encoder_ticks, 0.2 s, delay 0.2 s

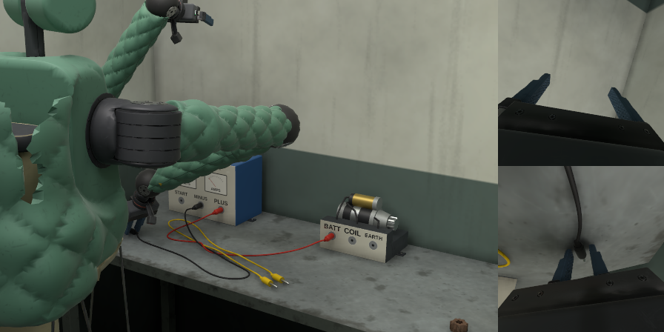R joints 83 16 -116 95 -119 35 -147, 751 164 18, 24 45 -86, -88 48 0, 31. L joints 69 7 -36 110 5 -102 37, 847 -17 674, 95 -2 -32, 2 100 0, 110. Torso joints 825. Base. Camera -1237 -912 867, 91 31 -28, 32 -95 0
2993,2235,731,3126,692,2449,381,31,2832,2128,1635,3297,2101,884,2474,110,825,0,0,2048

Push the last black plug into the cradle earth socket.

2993,2236,731,3126,692,2449,380,0,2832,2128,1635,3297,2101,884,2474,110,825,0,0,2048
